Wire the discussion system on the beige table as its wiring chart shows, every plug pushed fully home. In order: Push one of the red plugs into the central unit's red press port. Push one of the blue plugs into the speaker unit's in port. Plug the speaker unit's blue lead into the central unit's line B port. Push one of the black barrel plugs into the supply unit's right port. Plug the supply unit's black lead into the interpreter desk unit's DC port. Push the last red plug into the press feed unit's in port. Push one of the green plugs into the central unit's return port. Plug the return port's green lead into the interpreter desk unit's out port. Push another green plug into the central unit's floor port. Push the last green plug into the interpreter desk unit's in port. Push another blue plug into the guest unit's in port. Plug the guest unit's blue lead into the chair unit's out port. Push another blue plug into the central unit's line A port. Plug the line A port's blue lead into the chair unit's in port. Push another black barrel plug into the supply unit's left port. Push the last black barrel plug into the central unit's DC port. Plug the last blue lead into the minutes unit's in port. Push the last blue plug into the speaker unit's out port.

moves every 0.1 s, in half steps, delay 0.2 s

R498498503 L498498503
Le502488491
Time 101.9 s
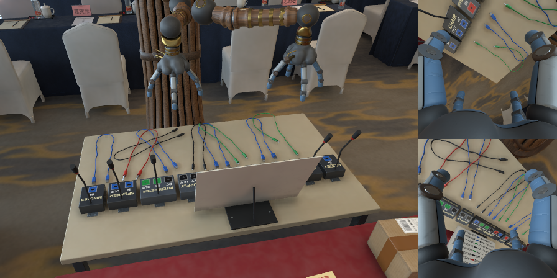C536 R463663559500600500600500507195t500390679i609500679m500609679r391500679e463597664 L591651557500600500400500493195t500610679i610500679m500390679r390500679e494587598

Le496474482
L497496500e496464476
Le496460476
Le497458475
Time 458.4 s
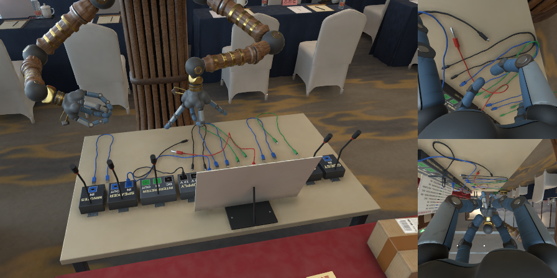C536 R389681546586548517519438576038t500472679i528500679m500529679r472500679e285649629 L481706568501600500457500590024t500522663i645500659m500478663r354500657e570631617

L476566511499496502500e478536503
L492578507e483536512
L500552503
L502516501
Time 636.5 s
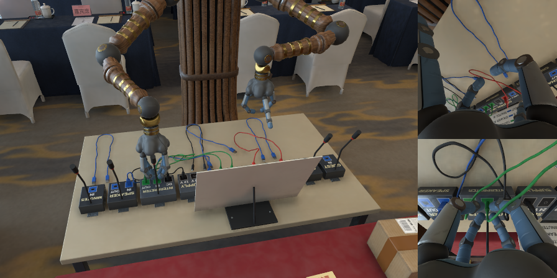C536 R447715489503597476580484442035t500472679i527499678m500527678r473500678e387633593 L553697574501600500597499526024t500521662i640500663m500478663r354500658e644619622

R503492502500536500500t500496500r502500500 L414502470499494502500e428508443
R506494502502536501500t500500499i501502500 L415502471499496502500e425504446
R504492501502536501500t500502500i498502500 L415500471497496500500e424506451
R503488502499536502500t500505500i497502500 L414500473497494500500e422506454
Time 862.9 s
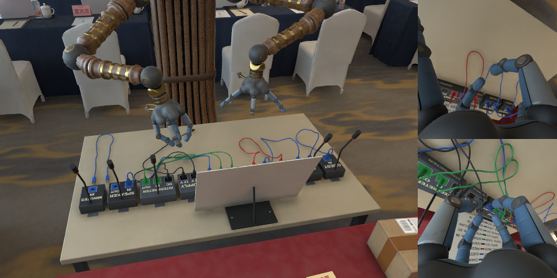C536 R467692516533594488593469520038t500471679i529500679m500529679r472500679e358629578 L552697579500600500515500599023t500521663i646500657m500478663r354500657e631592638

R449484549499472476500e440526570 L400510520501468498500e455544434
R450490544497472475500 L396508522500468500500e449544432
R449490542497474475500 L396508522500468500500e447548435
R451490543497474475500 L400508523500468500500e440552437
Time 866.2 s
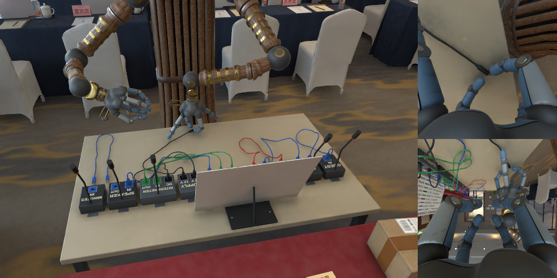C536 R429681554586549517520438576038t500471679i529500679m500529679r472500679e331657639 L479737594500600500440500580023t500521663i646500657m500478663r354500657e580642605

Lt500498500m500502500
Lt500495500m500504500
Lm500504500
Lt500496500m500504500
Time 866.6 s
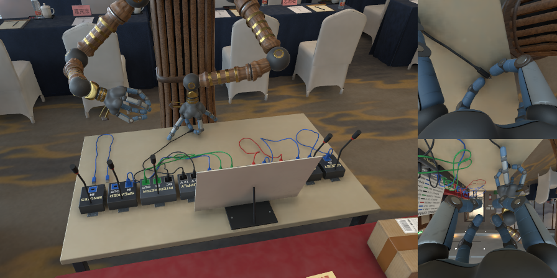C536 R429681554586549517520438576038t500471679i529500679m500529679r472500679e331657639 L479738594500600500440500580021t500520662i646500657m500479662r354500657e580642605

Lt500496501m500504501
Lt500496501m500504501
Lt500495500m500505500
L502502501t500497497i499500501m500505496r501500501
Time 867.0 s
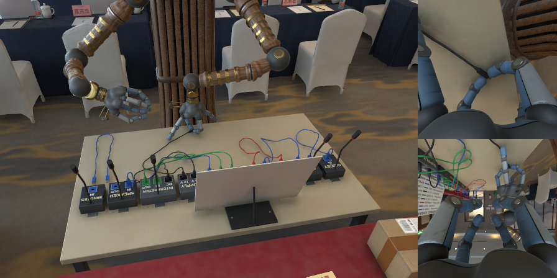C536 R429681554586549517520438576038t500471679i529500679m500529679r472500679e331657639 L479738594500600500440500580010t500514663i646500657m500484663r354500657e580642605

Lt500492492i494500505m500514488r505500504
Lt500486487i493500506m500522480r507500506
L502498501t500485487i492500506m500523479r508500506
L502482501t500485488i492500506m500523481r508500506
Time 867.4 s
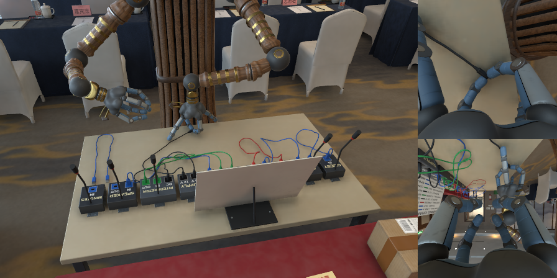C536 R429681554586549517520438576038t500471679i529500679m500529679r472500679e331657639 L479738594500600500440500580006t500512661i643500660m500487661r357500660e580642605

L503468500i492500506r508500506
L508458493499504504500i492500505r508500505
L511452483496508512500i492500505r508500505e536468503
L515444474495514519500i492500505r508500505
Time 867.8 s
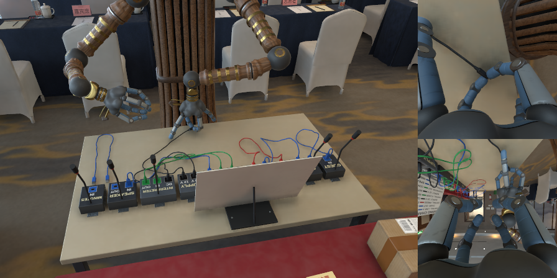C536 R429681554586549517520438576038t500471679i529500679m500529679r472500679e331657639 L479733593499600500441500581004t500511661i633500667m500487661r366500667e580641605

L520440468493520525500i492500505r508500505
L523438465490522528500i491500505r508500504
R506500505500500497500 L524436463490520528500r508500504e573462540
R536504513501500488500 L523436462490520528500i495500502r507500503e567462540
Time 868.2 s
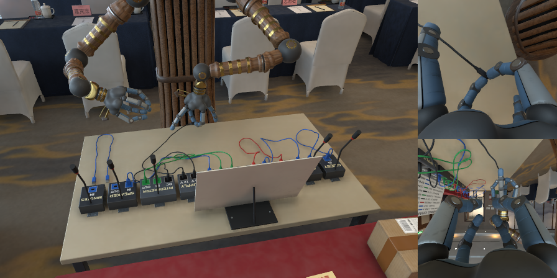C536 R429681554586549517520438576038t500471679i529500679m500529679r472500679e331657639 L482721587484599496452495587004t500511661i623500674m500487661r376500673e592634608

R569508522505500481500 L524436460489520527500e565466544
R587510525506500477500 L523436462488518529500t500485487i497500501e558472546
R587510525504500475500 L523438462485518529500e553476549
R585510524504500475500 L524438460483518528500
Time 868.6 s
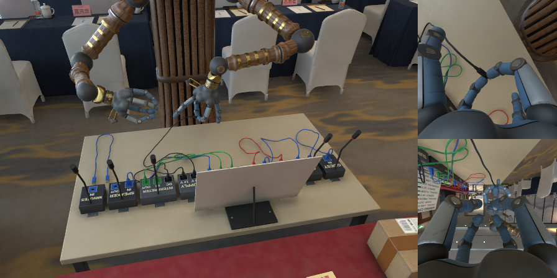C536 R440683557590539518513435575038t500471679i529500679m500529679r472500679e335662640 L486706577463592492467495594004t500511661i617500676m500487661r384500676e608625617

R586512527506500477500e560548511 L521442463486516524500
R586512527506500477500e560546511 L513464480490510515500
R578510524505500478500e560544511
R547506514501500486500e541526507 L499500502
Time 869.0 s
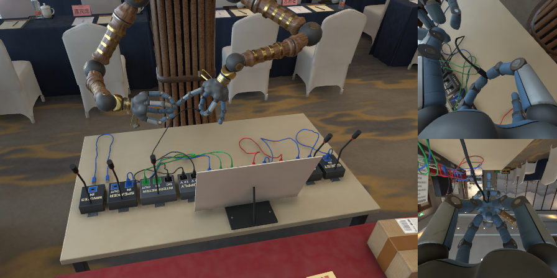C536 R462685563596518520499430572038t500471679i529500679m500529679r472500679e352677645 L491693569444582488480500598004t500511661i616500677m500487661r384500676e619620628

R515502507
hold
hold
R499498502 L500498503
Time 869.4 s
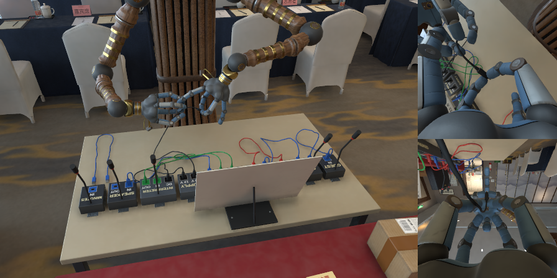C536 R468686564597512520494430571038t500471679i529500679m500529679r472500679e357680646 L490693569444582488480500598004t500511661i616500677m500487661r384500676e619620629

hold
R499498502 L500498503
R497498500 L498498503
hold
hold
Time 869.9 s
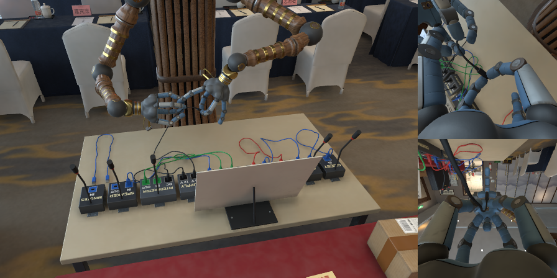C536 R468686564597512520494430571038t500471679i529500679m500529679r472500679e357680646 L490693569444582488480500598004t500511661i616500677m500487661r384500676e619620629

L500500503m499522482
hold
R512498504t500495500i505500500m500505500r495500500
R532496508496498499500
R545496510493496499500
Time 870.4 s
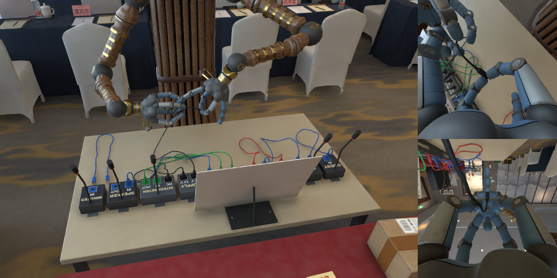C536 R468686564597512520494430571038t500471679i529500679m500529679r471500679e357680646 L490693569444582488480500598004t500511661i616500677m500487661r384500676e619621629

R547498512
R543500511e514506488
R540502511
R531504509t500505500i495500500m500495500r505500500
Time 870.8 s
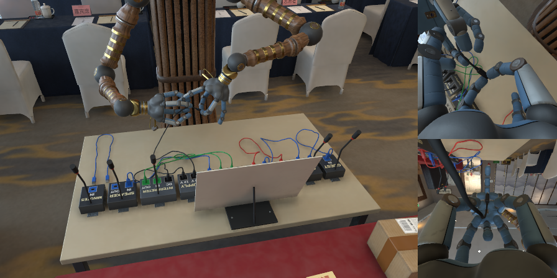C536 R476685566597512521493432573048t500466679i534500679m500534679r467500679e360682644 L490693569444582488480500598004t500511661i616500677m500487661r384500676e619621629

R521506506
R512508504t500501499i498500499m500499499r502500499
R508508503t500505498i492500497m500492497r509500497
R508506503t500501500i499500500m500499500r501500500
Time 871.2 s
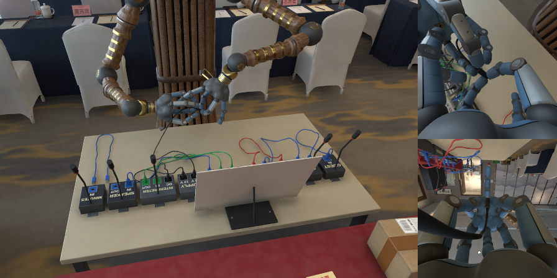C536 R483687567597512521493432573040t500470679i530500679m500530679r470500679e364683643 L490693569444582488480500598004t500511661i616500677m500487661r384500676e619621629

R509506505t500503499i495500498m500495498r506500498
R506504505t500507497i489500495m500490495r511500495
Rt500499501i502500501m500502501r497500501
Rm500505503
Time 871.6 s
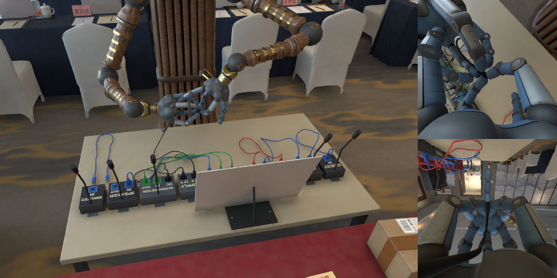C536 R485688568597512521493432573033t500473677i525500677m500526677r476500677e365684643 L490693569444582488480500598004t500511661i616500677m500487661r384500676e619621629

Rt500497503i505500504m500505504r496500504
Rt500506501i495500502m500495502r506500502
Rt500512500i489500500m500489500r512500500
Rt500513500i487500500m500487500r513500500
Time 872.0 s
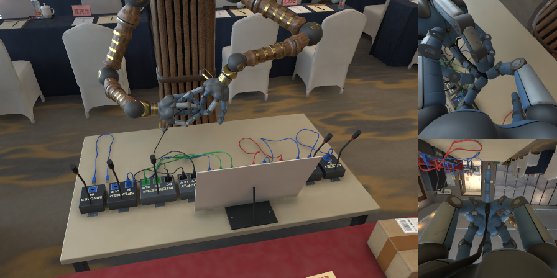C536 R485688568597512521493432573036t500472679i527500678m500528678r473500679e365684643 L490693569444582488480500598004t500511661i616500677m500487661r384500676e619621629

R500500503t500506499i493500499m500494499r507500499
Rt500505500i493500499m500494500r505500499
Rt500504498i492500496m500495497r507500496
R502498501t500508495i486500492m500489493r513500492
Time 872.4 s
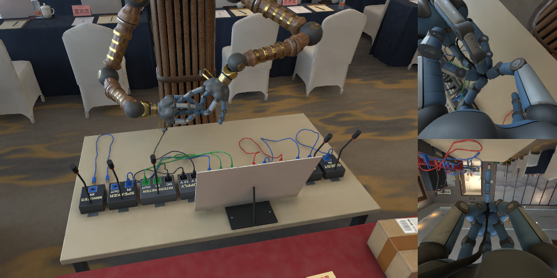C536 R485689568597513521493432573012t500484679i519500681m500516679r484500680e365684643 L490693569444582488480500598004t500511661i616500677m500487661r384500676e619621629

Rt500512492i480499487m500484489r519500488
Rt500507496i485499491m499490494r513500493
Rt500510494i480499488m499486491r516500490
Rt500514492i474499484m499480488r522500487
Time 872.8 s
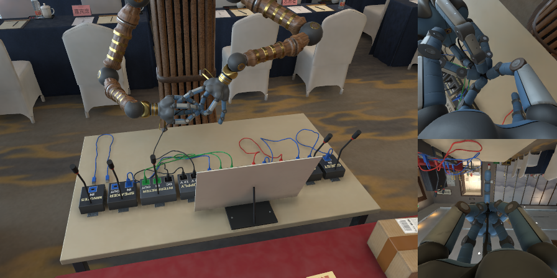C536 R485689568597513521493432573008t500487678i517501680m501514678r487500678e365684643 L490693569444582488480500598004t500511661i616500677m500487661r384500676e619620629

Rt500516490i472499481m499477485r525500484
Ri471499481
R499498504 Lt500484486m499524480
R498500506
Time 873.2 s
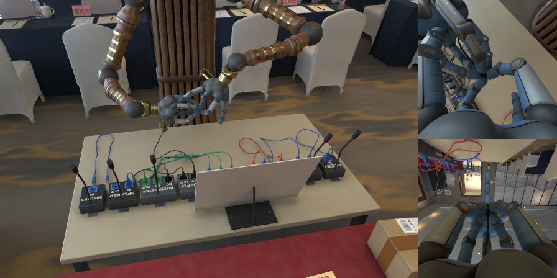C536 R485689568597513521493432573007t500487678i517501680m501514677r488500678e365684643 L490693569444582489480500598004t500511661i616500677m501487661r384500676e619620629

hold
Rt500513492i481499488m498481488r521501487 Lt500488490m499519486
Rt500510494i485499491m498485491r517501490 Lt500496497m500507496
Rt500511494 Lt500501500m500499500
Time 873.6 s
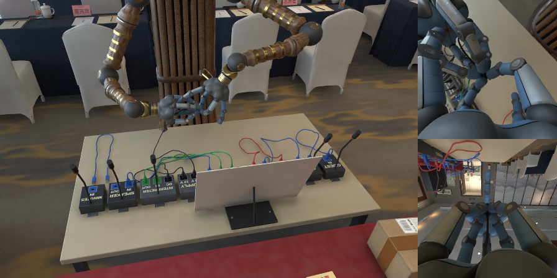C536 R485689568597513521493432573007t500487678i514501678m501514677r487500678e364684644 L490693569444582489480500598004t500511661i616500677m501487661r384500676e619621629

Rm497485491
Lt500501499m500498499
Lt500502499m500498500
Lt500503499i502500499m500497500r498500499
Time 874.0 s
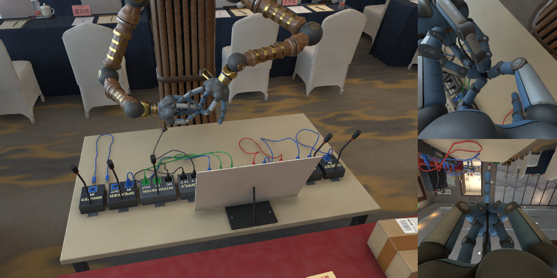C536 R485689568597513521493432573007t500487678i514500678m501514677r487500678e364684644 L490693569444582488480500598008t500513662i616500677m501486662r384500676e619621629

Ri486499492 Lt500503500
R500498503 L500496503t500504500i504500498m500496500r496500498
L508484509t500505501i515500492m500493501r484500492
R500500503503500500500t500511494i486498492m496486492r516501490 L516472515t500504501i520500488r480500489
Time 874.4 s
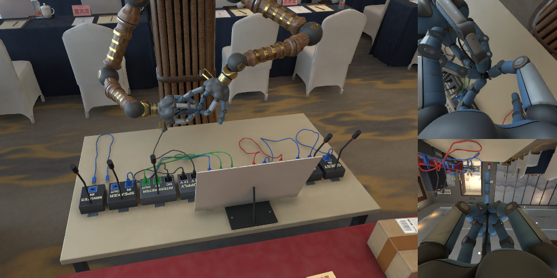C536 R485689568597513521493432573007t500487678i514501678m501514677r487500678e365684644 L490693569444582488480500598014t500517661i617500676m500483661r383500676e619621629

R499498504510508503500 L518468522t500502501i520500487m500497501r484500490
R499498504519514508500 L515468530t500501501i513500490m500500501r487500490
R499498504524518509500t500511493m497485491r518501489 L512470540i509500493r490500492e519480520
R499498504525518507500t500513492i484498491m497483490r520501488e476490517 L508472545
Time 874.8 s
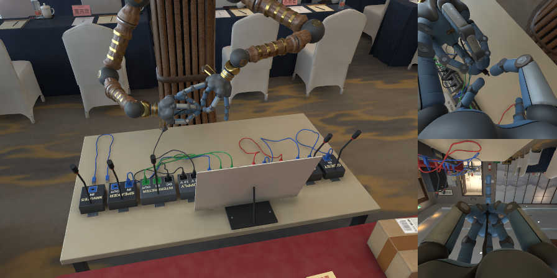C536 R485689568598513518497428569007t500487678i514501678m500514677r487500678e363684646 L494687572444582488480501598024t500521662i638500664m500477662r363500665e623617633

R498498506525518507500t500514491i482498489m496481488r522501486e459478506 L508474547i503500497
R499498504525518507500t500515490i481498488m496480487r523501485e448470498 L507476546i501500499
R498498503523518506500e446466491 L503486528i501500499r499500499
R499498504525518504500i481498488m496479487e449464490
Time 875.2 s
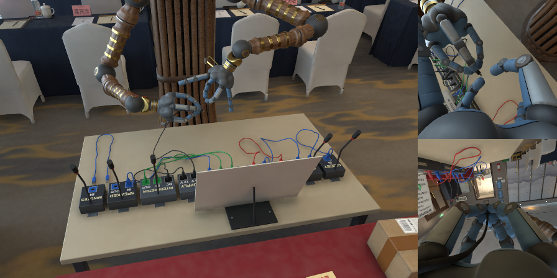C536 R486689569598516507510416553007t500487678i514501678m500514677r487500678e355679649 L496681582444582488480501598024t500522663i645500658m500478663r355500658e628613639

R499500504526520503500i477499485m500478486r525500484e458470498
R499498504524520501500t500516490i476499484m500477485r526500483e461468495
R498498506523520503500e456462485 L500498503
R498498506522518502500
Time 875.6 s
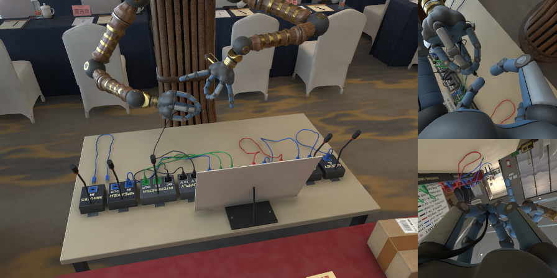C536 R486689568598519496519408533006t500487678i513501678m501513677r487499678e344672647 L496680584444582488480501598024t500522663i646500657m500478663r354500658e628613640

R499498504513510500500
Rt500514492i479499487m499480488r522501486
Rt500511494i483499490m499484491r518501489e498496493
R499498502500500500500
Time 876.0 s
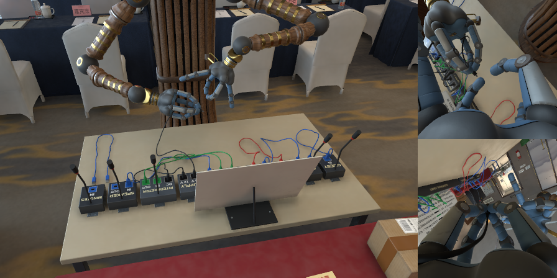C536 R485689569597521489523405519006t500487678i514501678m501513677r487499678e340668647 L496680584444582488480500598024t500522663i646500657m500478663r354500657e628613640

R499498502
R503498500502502501500i484499490m499485491r518500490 L503500502500502500500
R516500487504504511500 L525502504497510495500
R530500475508506522500e491462409 L550506504490518490500
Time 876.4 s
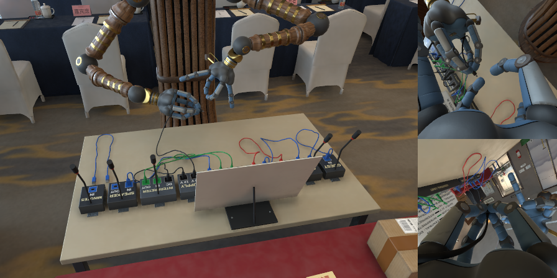C536 R485689569597521489523405519007t500487678i514501678m501513677r487499678e339667645 L496680584444582489481500598024t500522663i646500657m500478663r354500657e628613640

R541498471511508524500e516484418 L563508504487522487500
R542498467511512524500t500513492i481500488m499482489r520501487e541514441 L566510506488524486500
R541498464510514526500t500514492i479500487m499480488r522501486e551520441 L568508508488524486500
R544498461510514529500t500515491i478499486m499480487r523501485e560514427 L572508506488526486500
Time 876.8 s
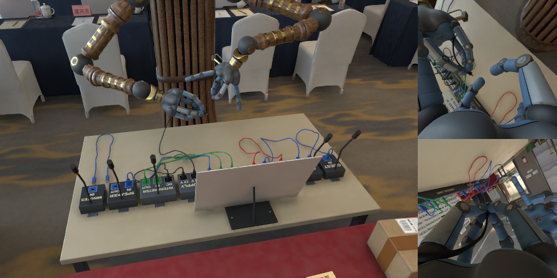C536 R492690563592536486538408511007t500487678i514501678m501513677r487499679e342664629 L508682585449585490495509599024t500522663i646500657m500478663r354500657e633605645

R548498459511516531500e574514423 L577510505488528483500
R545500459511518531500 L575512505490530484500
R544500461510518529500 L572510506490528484500
R544502463510518529500 L570508505491526485500
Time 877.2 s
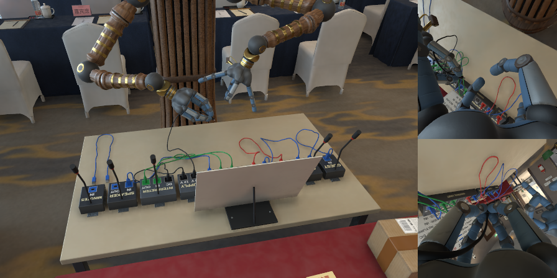C536 R502690553580557482557418498006t500487678i514501678m501513677r487499678e356666613 L524685586457590491517518597024t500522663i646500657m500478663r354500657e637596653

R544500463509518527500e590492421 L570508505491528485500e508464519
R543500462508518529500e592486425 L570510505492528484500e506464515
R543502462506518528500 L569510506494528485500e504470514
R545502462506518528500 L572510506494530485500e506474518
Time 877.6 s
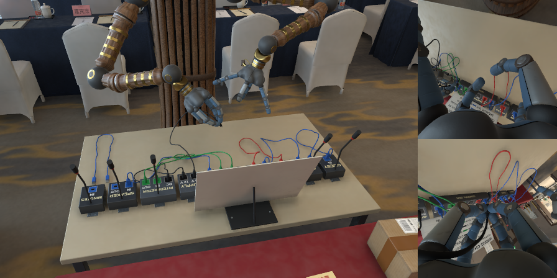C536 R510691545566572478570431485006t500487678i514501678m501513677r487499678e370665600 L539687586464593493537522590024t500522663i646500657m500478663r354500657e639590658

R548504459508518529500e554476451 L573508504492530484500e505472517
R547508453506520531500e605442425 L575508505492530484500e503472515
R547518448507522533500e612430423 L576510507494532485500e502476514
R547526440505520529500e615438441 L577512505497532485500e501478511
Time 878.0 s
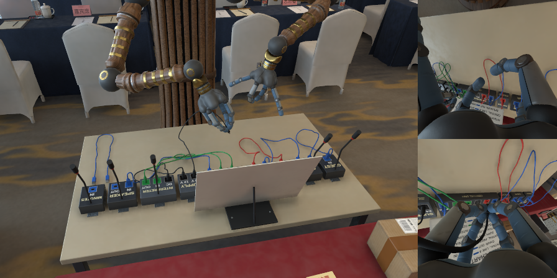C536 R521693535544586476581450469006t500487678i514501678m501513677r487499678e396655579 L558690587474596495562521576024t500522663i646500657m500478663r354500657e640582664

R544538435503520528500e618446461 L576510504497532485500e501480508
R540544437503520528500e622450471 L575510505497532485500e502480507
R533544442502518527500e621454486 L575510505497532485500
R524542450500514520500e599466497 L575508505500532484500
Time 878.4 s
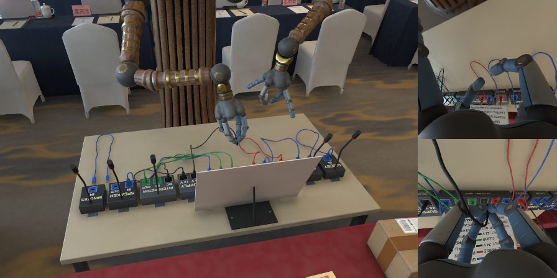C536 R530700522521594475584469456006t500487678i514501678m501513677r487499678e415645570 L574692588482598497579516559024t500522663i646500657m500478663r354500657e641578667

R514540460 L576508507500532484500
R504532472 L575510505500532484500
L575508505501534486500
R496502499498500499500t500512493i482499489m499483490r519501488 L558506505501526488500e498492493
